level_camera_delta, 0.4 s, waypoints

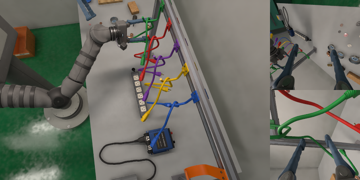R 86 582 529, 94 14 30, -2 93 -37, 76. L -236 678 703, 47 71 -53, -4 61 79, 124. Camera 910, 3 94 34, 100 -3 0

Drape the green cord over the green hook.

R390497466500500500501 L500500500
